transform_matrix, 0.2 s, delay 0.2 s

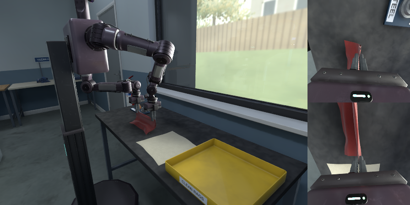R 374 -162 92, -1 0 -100, 100 1 -1, 3. L 370 61 92, -1 -1 -100, 100 1 -1, 3. Base. Camera -190 -1076 526, 51 81 -28, 84 -54 -5
right matrix: -0.014 1.000 -0.006 0.374 1.000 0.014 0.001 -0.162 0.001 -0.006 -1.000 0.092; gripper: 0.003
left matrix: -0.014 1.000 -0.005 0.370 1.000 0.014 -0.007 0.061 -0.007 -0.005 -1.000 0.092; gripper: 0.003
base: 0.000 0.000 0.000

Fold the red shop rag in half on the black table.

right matrix: -0.014 1.000 -0.003 0.421 1.000 0.014 0.000 -0.161 0.000 -0.003 -1.000 0.052; gripper: 0.006
left matrix: -0.013 1.000 0.002 0.417 1.000 0.013 -0.002 0.062 -0.002 0.002 -1.000 0.052; gripper: 0.006
